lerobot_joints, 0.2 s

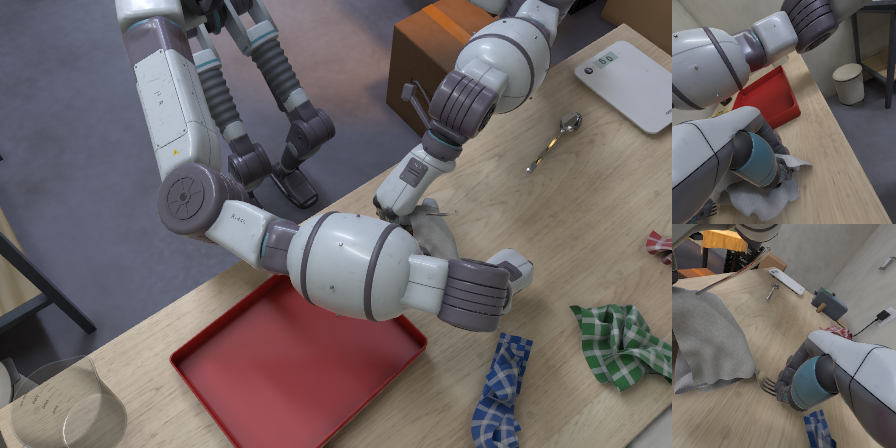R joints 113 21 -60 59 98 -84 -58, 902 -34 870, 0 1 -100, -4 100 1, 0, tips 20 50 153, 30 59 152, 7 55 149. L joints 110 31 -68 105 83 -70 -5, 696 -73 884, 0 0 -100, -26 97 0, 0, tips 19 -46 154, 30 -63 155, 5 -59 154. Torso joints 278. Base. Camera 1069 -467 1790, -41 29 -87, 58 82 0
{"right_j1.pos": 112.8, "right_j2.pos": 20.8, "right_j3.pos": -60.4, "right_j4.pos": 59.3, "right_j5.pos": 97.9, "right_j6.pos": -84.0, "right_j7.pos": -57.6, "right_grip.pos": 0, "right_thumb_x.pos": 20.3, "right_thumb_y.pos": 50.1, "right_thumb_z.pos": 153.2, "right_index_x.pos": 30.2, "right_index_y.pos": 59.1, "right_index_z.pos": 152.4, "right_middle_x.pos": 6.5, "right_middle_y.pos": 55.5, "right_middle_z.pos": 149.1, "left_j1.pos": 110.2, "left_j2.pos": 31.3, "left_j3.pos": -67.5, "left_j4.pos": 105.5, "left_j5.pos": 83.3, "left_j6.pos": -69.8, "left_j7.pos": -5.1, "left_grip.pos": 0, "left_thumb_x.pos": 19.4, "left_thumb_y.pos": -46.1, "left_thumb_z.pos": 154.0, "left_index_x.pos": 29.7, "left_index_y.pos": -62.6, "left_index_z.pos": 154.8, "left_middle_x.pos": 5.4, "left_middle_y.pos": -59.3, "left_middle_z.pos": 153.8, "t1.pos": 278.1, "forward.pos": 0.0, "left.pos": 0.0, "turn_left.pos": 0.0}

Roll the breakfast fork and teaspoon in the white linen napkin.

{"right_j1.pos": 111.4, "right_j2.pos": 20.6, "right_j3.pos": -60.9, "right_j4.pos": 58.3, "right_j5.pos": 97.3, "right_j6.pos": -83.0, "right_j7.pos": -59.2, "right_grip.pos": 0, "right_thumb_x.pos": 26.0, "right_thumb_y.pos": 83.9, "right_thumb_z.pos": 137.5, "right_index_x.pos": 29.0, "right_index_y.pos": 42.8, "right_index_z.pos": 144.6, "right_middle_x.pos": 6.6, "right_middle_y.pos": 55.5, "right_middle_z.pos": 149.7, "left_j1.pos": 110.2, "left_j2.pos": 31.3, "left_j3.pos": -67.5, "left_j4.pos": 105.5, "left_j5.pos": 83.3, "left_j6.pos": -69.8, "left_j7.pos": -5.1, "left_grip.pos": 0, "left_thumb_x.pos": 25.5, "left_thumb_y.pos": -83.9, "left_thumb_z.pos": 137.4, "left_index_x.pos": 28.2, "left_index_y.pos": -38.6, "left_index_z.pos": 143.4, "left_middle_x.pos": 7.1, "left_middle_y.pos": -49.4, "left_middle_z.pos": 148.0, "t1.pos": 277.1, "forward.pos": 0.0, "left.pos": 0.0, "turn_left.pos": 0.0}
